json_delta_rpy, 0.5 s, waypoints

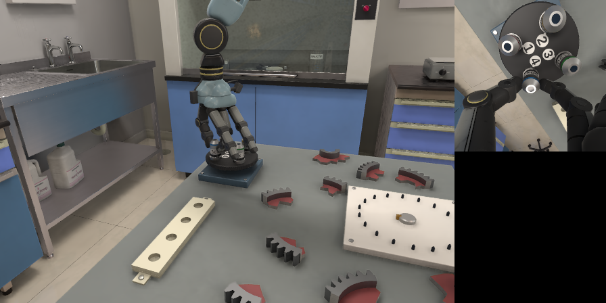R 697 -242 105, 1 0 -100, -78 62 0, 24, tips 0 -23 177, 30 125 157, 0 24 178, -30 125 157. Camera 463 552 428, 22 -89 -39, -97 -23 -3

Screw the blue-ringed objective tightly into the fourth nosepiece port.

{"arm": {"position": {"x": -2.0, "y": -1.0, "z": -0.3}, "rotation": {"roll": -0.2, "pitch": 0.6, "yaw": -59.6}, "grip": 0.06, "thumb": {"thumb_x": 0.0, "thumb_y": 9.6, "thumb_z": -3.0}, "index": {"index_x": 0.0, "index_y": 0.6, "index_z": -0.7}, "middle": {"middle_x": 0.0, "middle_y": -8.2, "middle_z": -2.0}, "ring": {"ring_x": 0.0, "ring_y": 0.2, "ring_z": -0.2}}}
